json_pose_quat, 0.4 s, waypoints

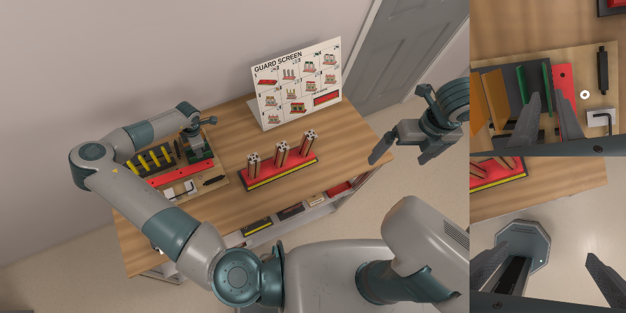R 380 -203 379, 0 0 -100, 0 -100 0, 128. L 569 411 83, 0 0 -100, -91 -41 0, 24. Base. Camera 24 229 1084, 46 3 -89, 1 -100 -3
{"right": {"position": [0.380, -0.203, 0.379], "rotation": [0.001, -1.000, 0.001, 0.002], "gripper": 0.128}, "left": {"position": [0.569, 0.411, 0.083], "rotation": [0.001, -0.841, 0.541, 0.000], "gripper": 0.024}, "base": [0.000, 0.000, 0.000]}

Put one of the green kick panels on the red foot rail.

{"left": {"position": [0.569, 0.407, 0.052], "rotation": [0.001, -0.840, 0.543, -0.001]}}
